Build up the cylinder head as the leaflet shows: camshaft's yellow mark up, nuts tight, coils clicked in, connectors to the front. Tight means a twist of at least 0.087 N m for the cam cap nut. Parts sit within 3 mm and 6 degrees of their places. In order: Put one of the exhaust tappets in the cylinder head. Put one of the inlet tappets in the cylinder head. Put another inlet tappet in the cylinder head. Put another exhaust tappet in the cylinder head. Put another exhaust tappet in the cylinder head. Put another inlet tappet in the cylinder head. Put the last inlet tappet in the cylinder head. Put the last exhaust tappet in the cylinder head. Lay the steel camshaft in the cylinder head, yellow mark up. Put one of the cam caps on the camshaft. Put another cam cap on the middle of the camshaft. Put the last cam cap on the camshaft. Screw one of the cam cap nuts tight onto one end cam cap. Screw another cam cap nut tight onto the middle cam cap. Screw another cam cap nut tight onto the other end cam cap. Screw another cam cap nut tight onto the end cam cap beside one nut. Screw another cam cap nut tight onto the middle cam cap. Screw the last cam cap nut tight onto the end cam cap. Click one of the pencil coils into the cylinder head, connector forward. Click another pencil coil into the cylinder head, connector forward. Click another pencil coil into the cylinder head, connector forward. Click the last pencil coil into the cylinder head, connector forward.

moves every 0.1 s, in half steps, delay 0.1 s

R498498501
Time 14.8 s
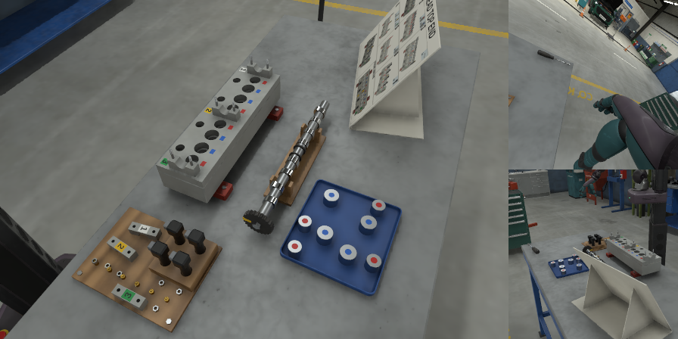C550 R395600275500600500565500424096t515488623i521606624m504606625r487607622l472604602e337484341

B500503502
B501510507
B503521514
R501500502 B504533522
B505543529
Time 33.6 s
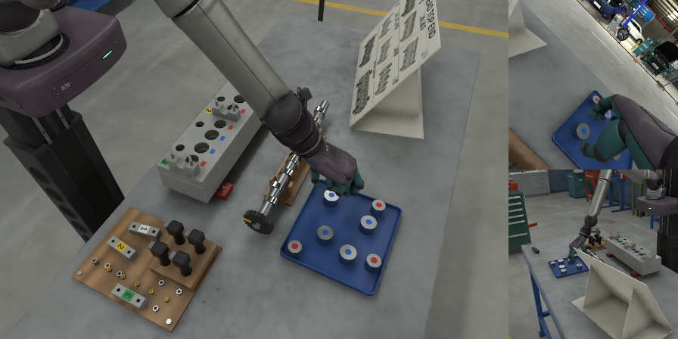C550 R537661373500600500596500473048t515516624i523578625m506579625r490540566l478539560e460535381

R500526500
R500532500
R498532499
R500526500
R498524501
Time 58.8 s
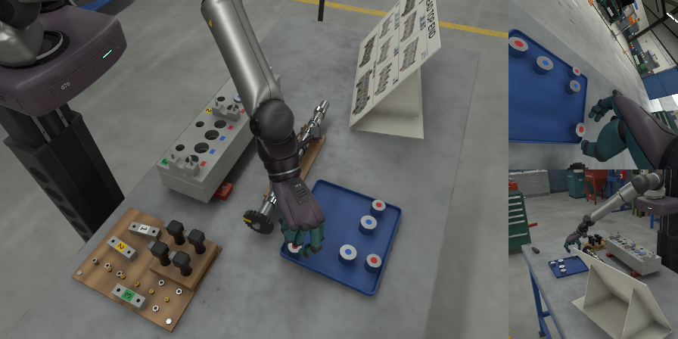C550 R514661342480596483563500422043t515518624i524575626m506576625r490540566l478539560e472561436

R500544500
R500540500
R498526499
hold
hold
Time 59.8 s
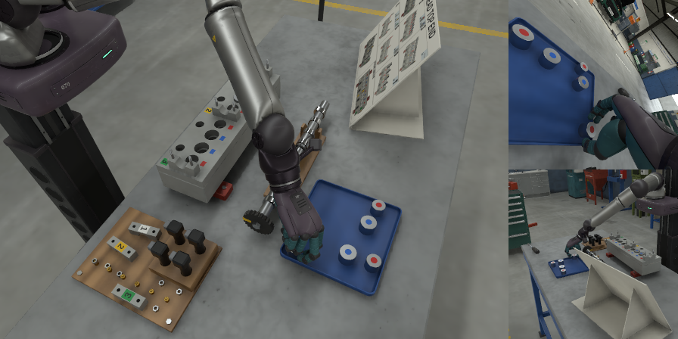C550 R515669342480596483563500422033t515523624i524570626m506571625r490540566l478539560e472567434

Rt500504500i500494500m500495500
Rt500505500i500494500m500495500
Rt500500499i500497500m500495500
Rt500504499i500498499m500498499l501500499
Rt501512497i499496498m500497498r500500498l501500498
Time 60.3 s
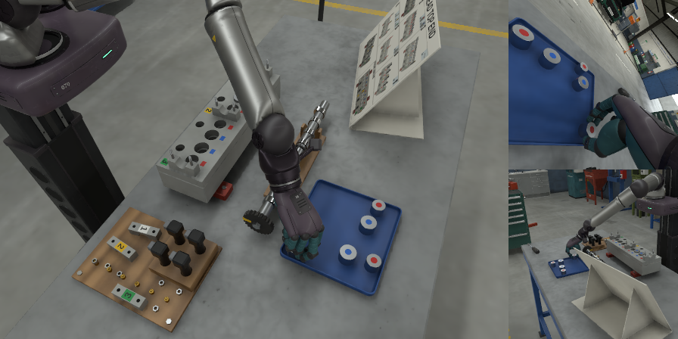C550 R515669342480596483563500422025t515524624i524563626m506564626r490540566l478539560e472567434

Rt502519496i499493498m500495497r500500497l501500497
Rt502518495i499492498m500493497r500500497
Rt501517495i499491497m500491496r500500497l501500497
Ri498490497r500500497
Rm499491497r500500497l501500498
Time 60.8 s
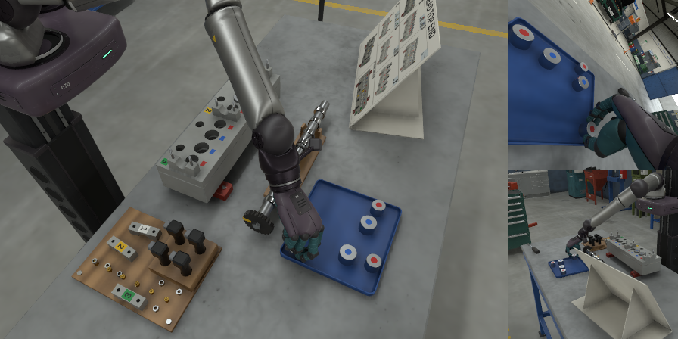C550 R515669342480596483563500422022t515528624i524563625m507565625r490540562l479539556e472567434

Rr500500497l500500498
hold
Rr500501497l500500498
hold
R498482499
R498456499r500501498l500501499
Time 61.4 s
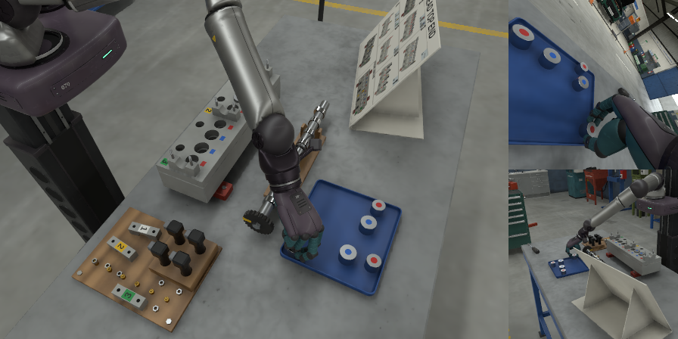C550 R515668342479596483563500422022t515527624i524563625m506565625r490541558l479539553e472567434

R493424511
R486400529
R477396558r499502499l500501499e469434571
R469408587e454442600
R462426608
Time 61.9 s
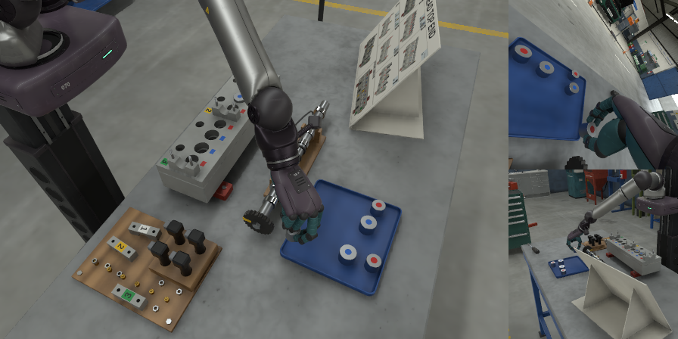C550 R513652348480597483563500422021t515527624i524563625m506565625r490542556l478541551e467553445

R460434616
R457438617
R457438619
R456440621
R454444620e397498612
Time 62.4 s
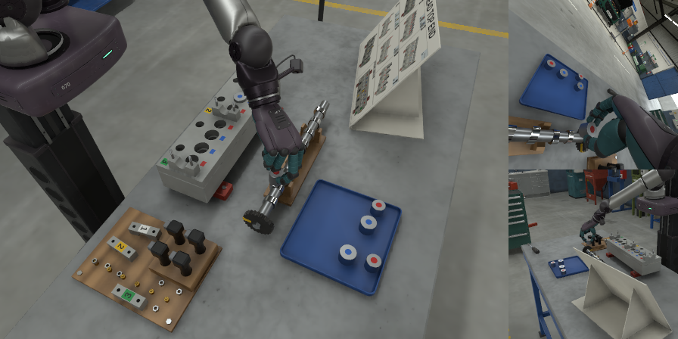C550 R505638373480597483563499422021t515527624i524563625m506565625r490543556l478541551e451545469

R454450622499496502500e392496600
R452458624499486502500e382484589
R449466625499474502500e379464570
R446476622500464500500e377448551
R446486620502456501500e382438534
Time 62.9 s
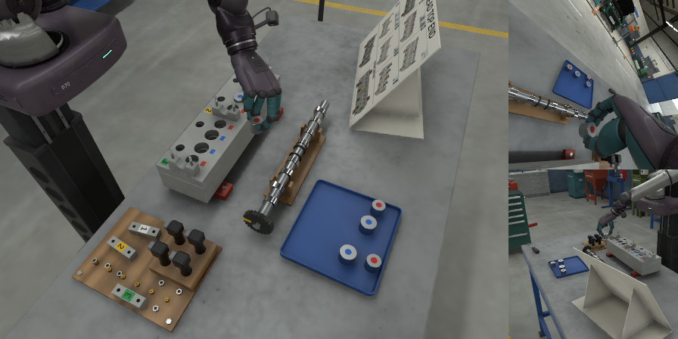C550 R495628400481596481570499429021t515527624i524563625m506565625r490543556l478541551e426539487

R447494616502452501500e388436519
R449500609499452502500e400434505
R452504599500452500500e416430489
R458526582500460500500
R467560564502474501500
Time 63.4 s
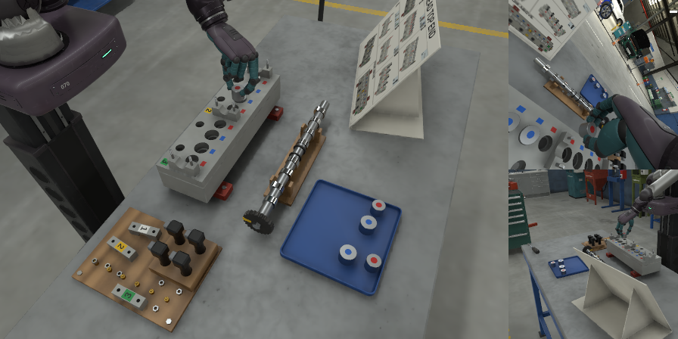C550 R485628424489596476590499457021t515527624i524563625m506565625r490543556l478541551e406525488

R477582542
R486580521
R492558508500498500500
R496530501
R496512499
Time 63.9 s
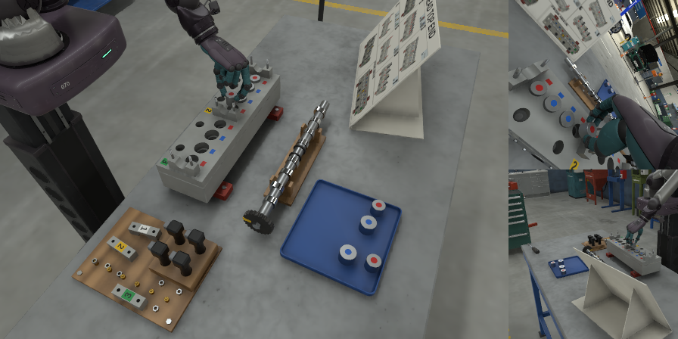C550 R481642431491596475593500464021t515527624i524563625m506565625r490543556l478541551e411527487

hold
hold
hold
hold
R499502498505500497500
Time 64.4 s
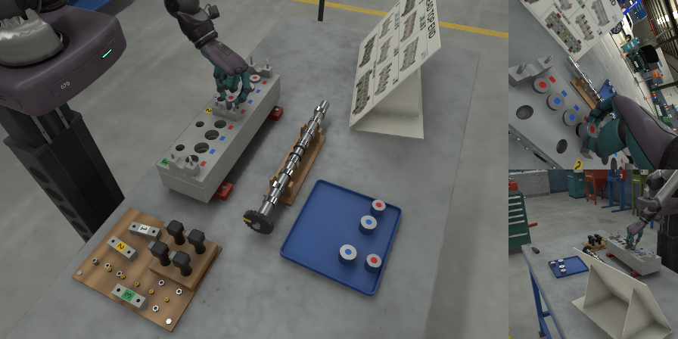C550 R481643431491596475594500465021t515527624i524563625m506565625r490543556l478541551e412527487

R501502498507500496500
R501504498507500496500
R501506498505500497500
R498510499
R498510499
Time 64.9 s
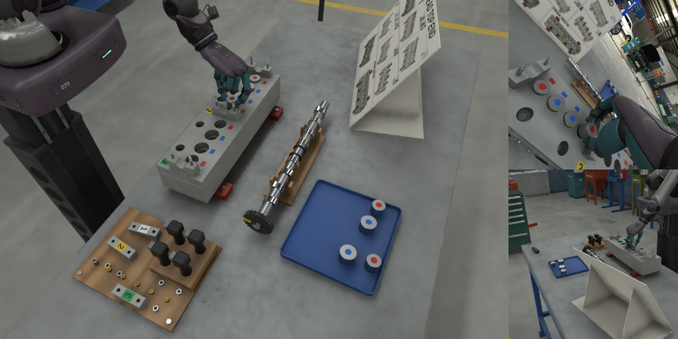C550 R481645431493597478594499465021t515527624i524563625m506565625r490543556l478541551e419521480

R498510499
R498510499
R498510499
R499510498
hold
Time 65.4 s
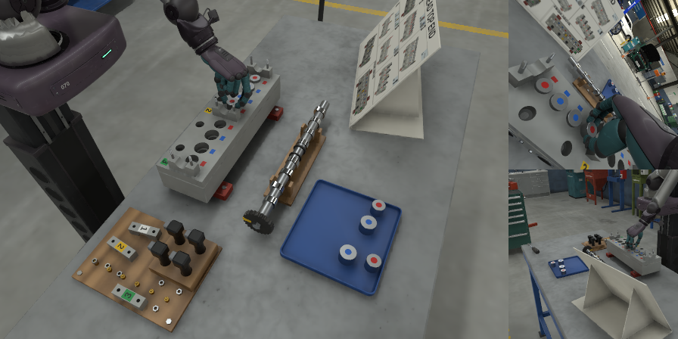C550 R481647431493597479593499464021t515527624i523563625m506564625r490543556l478541551e421522479

hold
hold
hold
Rt501509498i499496499m500496499
Rt499500500i500499500m500499500
Rt500498500i500502500m500502500
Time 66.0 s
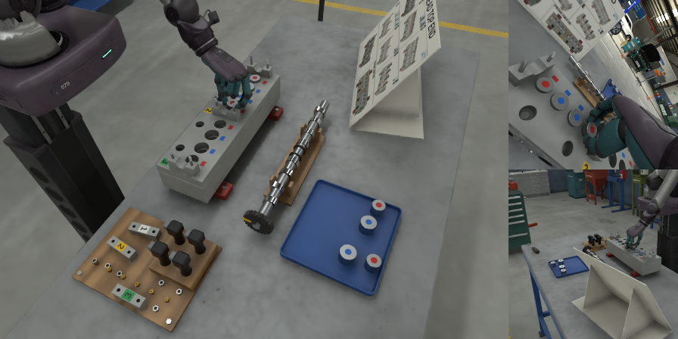C550 R481647431493597479593499465024t514526624i524563626m505565626r490543556l478541551e422522479

Rt500496500i500504500m500504500
Rt501491500i500513500m500511500r500499502l500500502
Rr501497503l501499505
Rt500496500i500507500r500499505l500499504
Rm501501500r500499503
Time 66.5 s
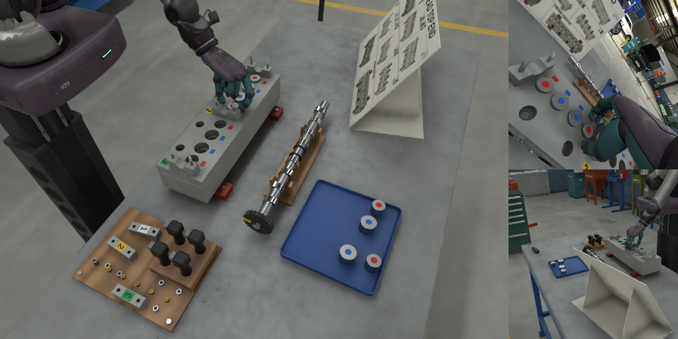C550 R481647431493597479593499465044t515517624i524576626m506576626r490541560l478540555e422522479

Rr500500502l501498503
Rr500500502l501499503
Rr500500502l501500504
Rr500500502l500500502
Rr500500502
Rr500500502
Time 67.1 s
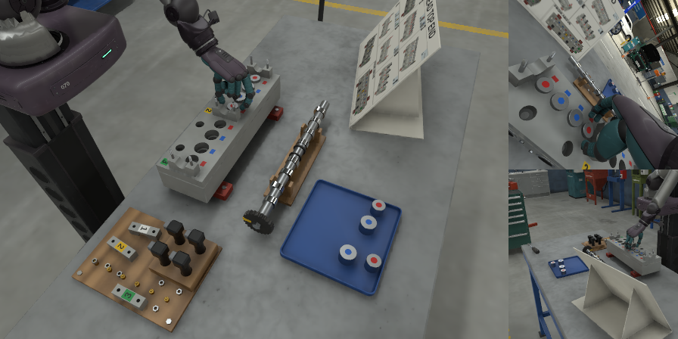C550 R481647431493597479593499465043t515518624i524576626m506576626r490541564l478539559e422522479

R499484498r500500502
R499460498
R509434490
R527418474
R553428454
R577454433
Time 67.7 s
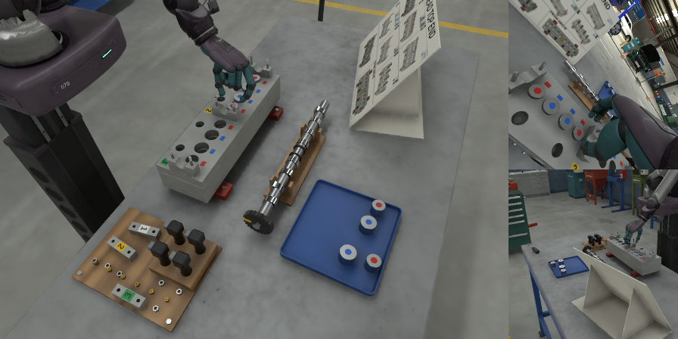C550 R485635428493597479594499465043t515518624i524576626m507575626r490541565l478539559e415517479

R593480419
R603494413
R604500411
R601504412
R601508414
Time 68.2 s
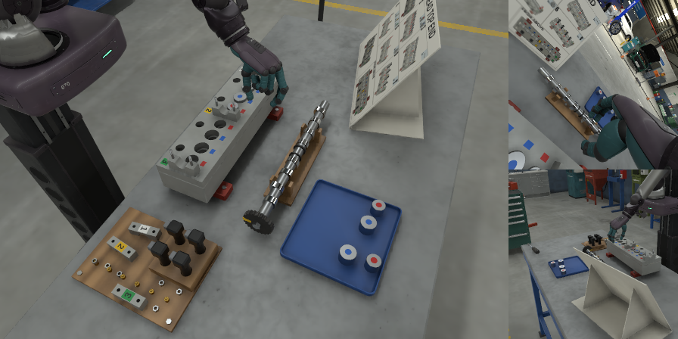C550 R505633412492597479593499464043t515518624i524576626m507575626r490541565l478539559e437515462

R601512414503500497500
R601516414507500496500
R599520412512500495500
R597524413514500493500
R597528413514500493500e567538375
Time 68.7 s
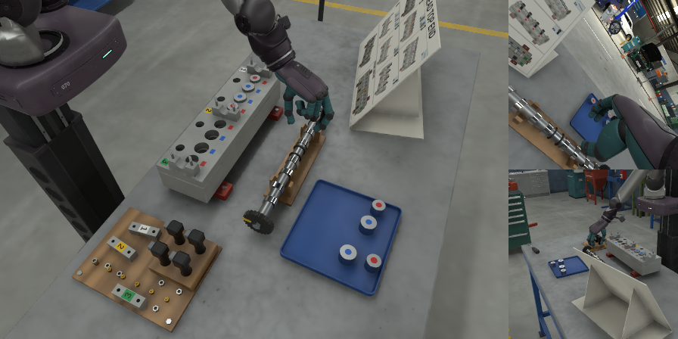C550 R527636394494598483593500464043t515518624i524576626m507575626r490541565l478539559e455520440

R596530415514498493500e561550384
R596532415514498493500
R596534417516498494500
R596536417517498492500
R588548424516500494500
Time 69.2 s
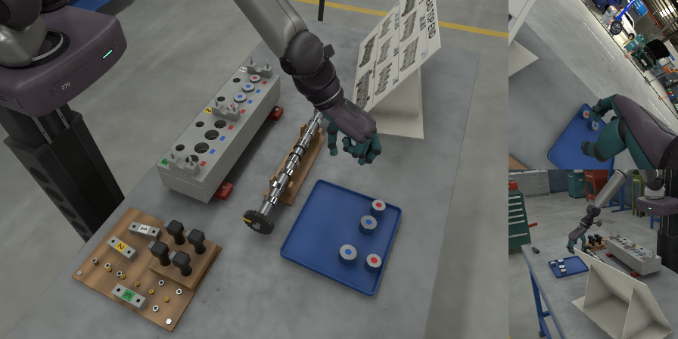C550 R548644376497600493594500465043t515518624i524576626m507575626r490541565l478539559e467534417

R575566435512500495500
R553578456507500496500
R529576476
R510556492
R502532501
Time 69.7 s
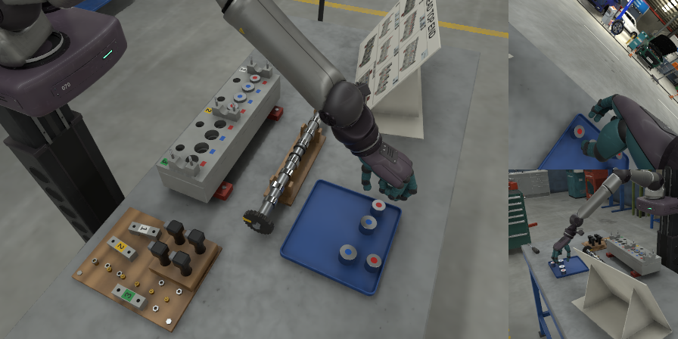C550 R561658365499600500594501466043t515518624i524576626m507575626r490541565l478539559e472553406

R500512500501500498500
hold
R496500499
hold
R496500501
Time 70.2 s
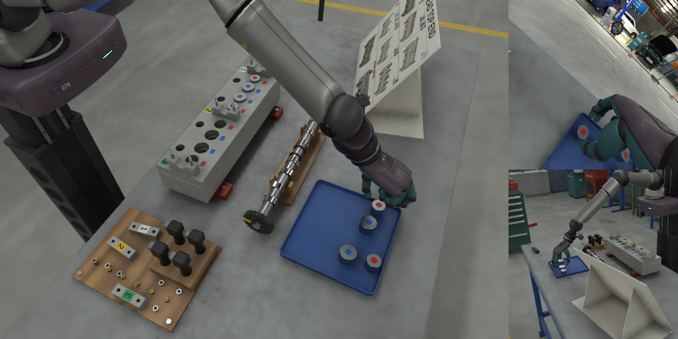C550 R562661365500600500594500466043t515518624i524576626m507575626r490541565l478539559e473555405

R498516501
R497534503
R497544503
R498538501
R496524499
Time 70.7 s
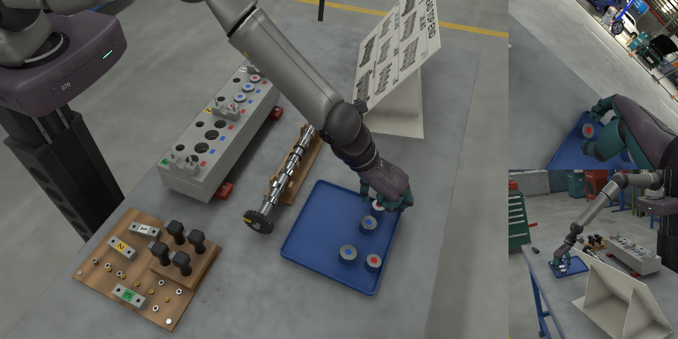C550 R561667366500600500594500466043t515518624i524576626m507575626r490541565l478539559e473560405

R496510499
hold
Rt500505500i500494500m500494500
hold
Rt500505500i500494500m500494500
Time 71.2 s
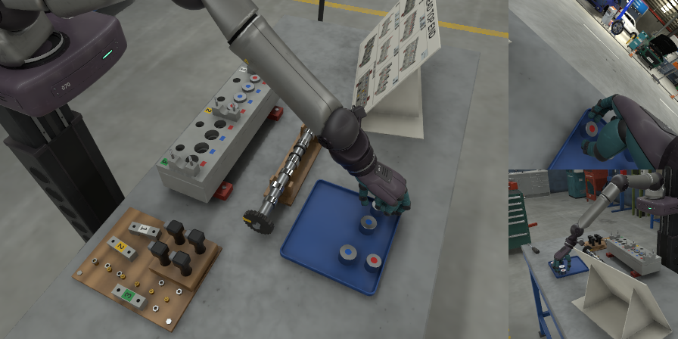C550 R561669366500600500594500466035t515521624i524571626m506571626r490541565l478539559e473561404

Rt500504500i500494500m500494500
Rt500504500i500494500m500494500
Rt500504500i500494500m500494500
Rt500504500i500494500m500494500
Rt500499500i500494500m500499499
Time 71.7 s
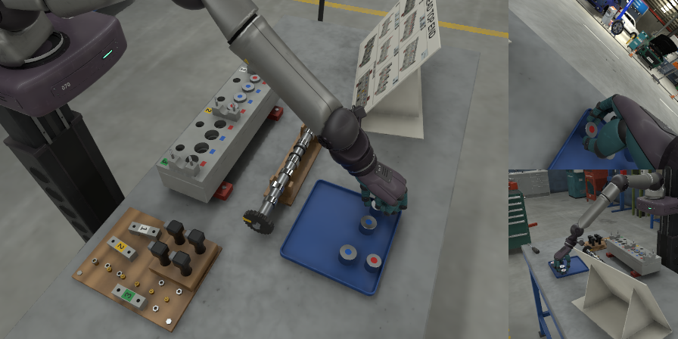C550 R561669366500600500594500466024t515525625i524563626m507564626r490541565l478539559e473561404

Rt500505499i500497499m500497498
Rt501513497i499496498m499495497r500500498l501501498
Rt502519495i499495497m499493497r500500497
Rt502514496i499495498m500494498l501501497
Rt501513497i499494498r500500497
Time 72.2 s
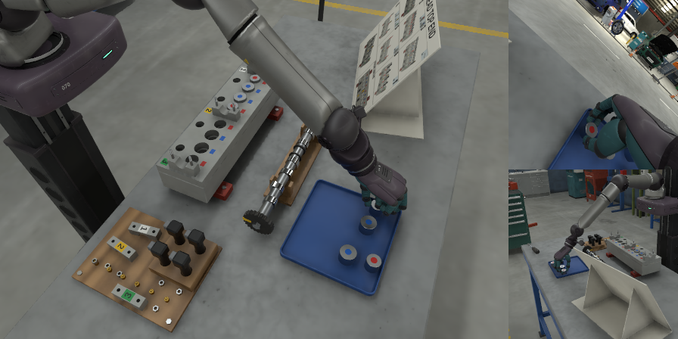C550 R561669366500600500594500466022t515527624i524563625m506563625r490541563l479540557e473561404

Rt501512497r500500497l501500498
Rl500500498
Rr500500497l500500498
hold
Rt501513497i499493498r500501497l500501498
Rm499493498l500501498
R498484499t501514497l500501498
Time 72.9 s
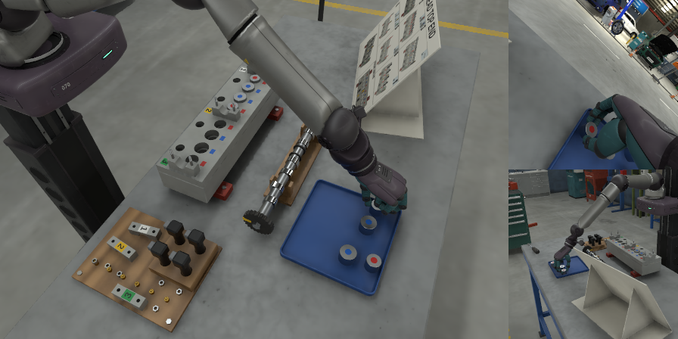C550 R561669366500600500594500466022t515526624i524563625m507563625r490541558l479540553e473561404

R498456499r500501499
R488424505m500493497l500501499e492436516
R469398515e481398524
R443396529r499501499
R417408543t501515496i498492498
